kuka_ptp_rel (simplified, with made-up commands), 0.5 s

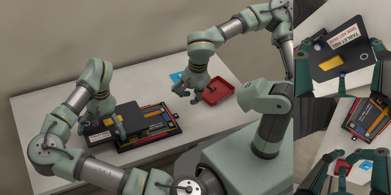R joints 119 25 -100 118 -95 97 -112, 382 -68 117, 0 1 -100, 99 -16 0, 9, tips 0 0 147, 17 9 108, -16 10 108. L joints 95 44 -81 105 -128 125 99, 482 221 67, 0 -1 -100, 16 99 -1, 142, tips 0 80 146, 71 -42 146, -72 -43 145. Torso joints 247. Base. Camera -311 568 1081, 58 -38 -72, -53 -85 1

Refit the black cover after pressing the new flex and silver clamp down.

R: PTP_REL {A1 2.46, A2 10.36, A3 -2.24, A4 5.27, A5 -0.68, A6 2.15, A7 -6.12}
R: GRIP(9.5)
L: PTP_REL {A1 -3.35, A2 -10.80, A3 3.46, A4 2.42, A5 -3.11, A6 2.44, A7 11.41}
L: GRIP(133.2)
L: SET_middle({middle_x 0.9, middle_y 0.8, middle_z 0.0})
